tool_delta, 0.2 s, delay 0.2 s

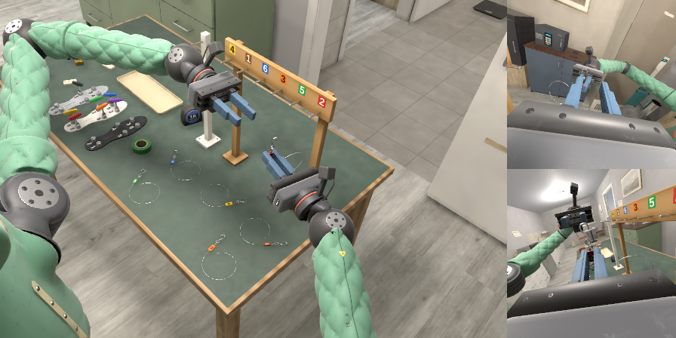R 69 645 680, -54 -12 83, 83 8 55, 10. L 8 580 730, 66 12 -74, -73 -9 -67, 32. Camera 1006, 4 71 70, 100 -5 0

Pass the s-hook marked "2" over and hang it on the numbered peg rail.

R493526511469497495490 L500499469500500500500
